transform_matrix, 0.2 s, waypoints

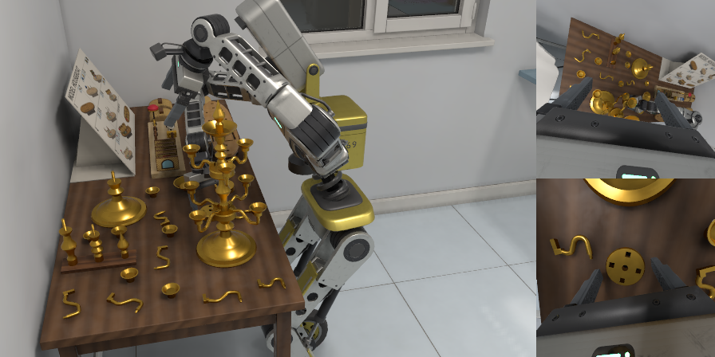R 311 -88 811, -9 24 -97, 94 33 0, 85. L 418 194 1281, 44 -36 -82, -7 -93 36, 110. Base. Camera 484 1371 1743, -21 -84 -50, -97 25 -1
right matrix: -0.322 0.943 -0.087 0.311 0.911 0.334 0.241 -0.088 0.256 -0.001 -0.967 0.811; gripper: 0.085
left matrix: 0.893 -0.073 0.445 0.418 0.102 -0.929 -0.357 0.194 0.439 0.364 -0.822 1.281; gripper: 0.110
base: 0.000 0.000 0.000

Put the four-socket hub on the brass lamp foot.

right matrix: -0.323 0.943 -0.085 0.309 0.911 0.334 0.242 -0.085 0.257 0.001 -0.967 0.797
